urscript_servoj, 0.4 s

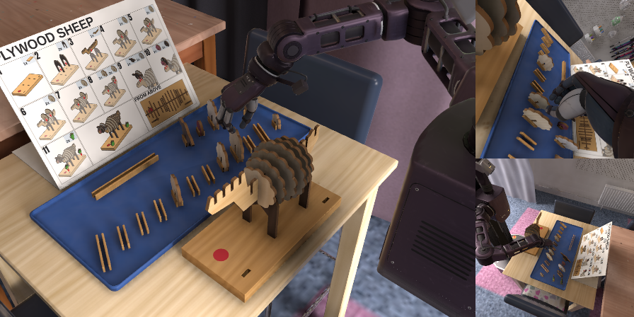R joints 97 49 -103 104 91 -46 -15, 521 -115 116, 15 -12 -98, 41 91 -5, 11, tips 13 31 104, 17 54 104, 4 55 104, -8 34 55, -18 33 50. Torso joints 531. Base. Camera -8 492 712, 50 -57 -65, -75 -66 0
servoj([1.7007, 0.8625, -1.7976, 1.8177, 1.5846, -0.8046, -0.2565])
rq_move(220)
set_thumb([0.013, 0.031, 0.104])
set_index([0.017, 0.054, 0.104])
set_middle([0.004, 0.055, 0.104])
set_ring([-0.008, 0.034, 0.055])
set_little([-0.018, 0.033, 0.050])
set_torso([0.531])
set_base([0.000, 0.000, 0.0000])

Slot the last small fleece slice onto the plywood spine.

servoj([1.6613, 0.8958, -1.8044, 1.7974, 1.4819, -0.7198, -0.2279])
rq_move(216)
set_thumb([0.013, 0.032, 0.104])
set_index([0.017, 0.056, 0.105])
set_middle([0.004, 0.056, 0.105])
set_ring([-0.008, 0.034, 0.056])
set_base([0.000, 0.000, 0.0001])
